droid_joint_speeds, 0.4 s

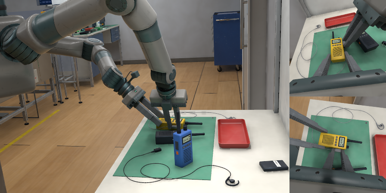R joints -46 124 1 113 -68 11 -20, 539 -438 852, 33 28 -90, 66 -75 0, 24. L joints 77 -14 -106 90 -150 59 -104, 529 -358 855, 48 -55 -68, -75 -66 0, 54. Torso joints 700. Camera -199 -1467 1336, 49 83 -27, 84 -53 -8

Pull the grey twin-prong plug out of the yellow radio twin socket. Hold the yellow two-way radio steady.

[0.07, 0.05, -0.15, 0.06, -0.03, -0.11, 0.08, 1.00, -0.02, -0.01, -0.02, -0.02, -0.02, -0.01, 0.00, 0.65, 0.000]
